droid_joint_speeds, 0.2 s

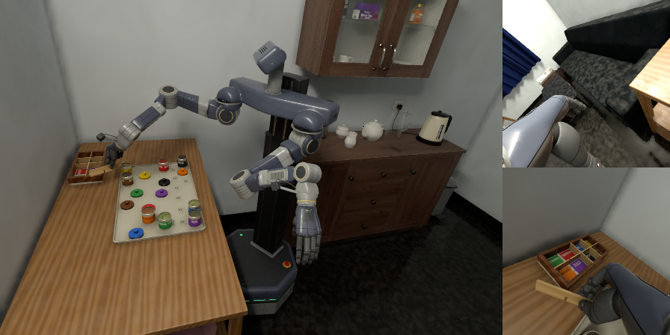R joints 59 95 -105 75 60 -83 129, 545 -504 99, 27 -4 -96, -19 -98 -1, 0, tips 14 39 123, 24 51 126, 5 53 124, -10 42 56, -22 42 51. L joints -20 61 66 116 -46 -94 -36, 421 415 146, 0 -1 -100, -77 -64 0, 96, tips 15 12 123, 21 -106 124, 4 -106 125, -13 -107 122, -28 -104 102. Torso joints 518. Base. Camera 1074 670 817, -70 -50 -50, -62 78 9

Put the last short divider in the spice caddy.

[-0.27, -0.16, -0.03, -1.09, 0.10, 0.02, -0.14, 1.00, 0.000, 0.000, 0.000, 0.000, 0.000, 0.000, 0.000, 0.000, 0.000, 0.000, 0.000, 0.000, 0.000, 0.000, 0.000, 0.00, 0.00, 0.00, 0.00, 0.00, 0.00, 0.00, 0.00, 0.000, 0.000, 0.000, 0.000, 0.000, 0.000, 0.000, 0.000, 0.000, 0.000, 0.000, 0.000, 0.000, 0.000, 0.000, 0.000, 0.000, 0.000, 0.00]
